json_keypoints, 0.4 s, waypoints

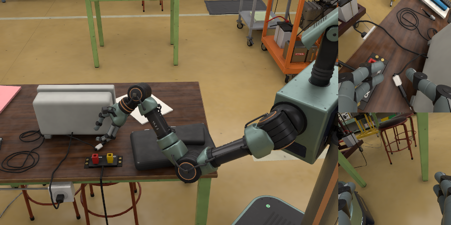R 366 -337 429, 52 77 -37, 75 -62 -23, 126, tips 0 -75 146, 12 74 147, -12 74 147. L 636 505 860, 47 51 -73, 87 -39 29, 36, tips 0 27 146, 12 -26 146, -12 -26 147. Camera -222 1075 1678, 54 -61 -59, -75 -66 0
{"right": {"points": [303.0, -429.4, 472.6, 310.6, -291.7, 445.8, 420.4, -381.9, 411.7], "thumb": [0.0, -74.9, 145.6], "index": [11.5, 73.6, 146.7], "middle": [-11.5, 73.6, 146.7]}, "left": {"points": [580.2, 443.9, 946.7, 660.5, 493.8, 867.8, 611.7, 515.3, 851.4], "thumb": [0.0, 27.1, 145.6], "index": [11.5, -25.9, 146.4], "middle": [-11.5, -25.7, 146.8]}}

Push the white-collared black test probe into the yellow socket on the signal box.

{"right": {"points": [303.0, -429.4, 472.6, 310.7, -291.7, 445.7, 420.5, -382.0, 411.8]}, "left": {"points": [644.6, 470.6, 921.7, 697.3, 492.8, 812.5, 642.6, 499.4, 801.9], "thumb": [0.0, 27.0, 145.4], "index": [11.5, -25.8, 146.2], "middle": [-11.5, -25.8, 146.7]}}
